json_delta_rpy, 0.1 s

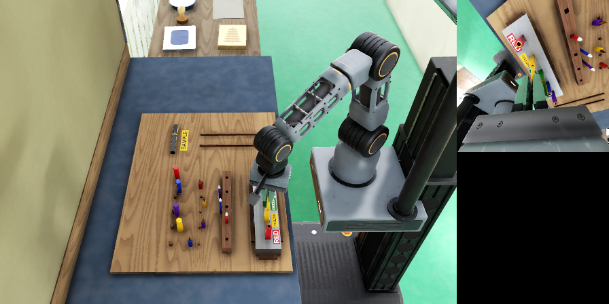R 364 235 176, 0 0 -100, 95 -31 0, 6. Base. Camera 466 934 1088, 0 -68 -73, -100 0 -1

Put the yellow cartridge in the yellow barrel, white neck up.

{"arm": {"position": {"x": -0.2, "y": -0.5, "z": -10.0}}}
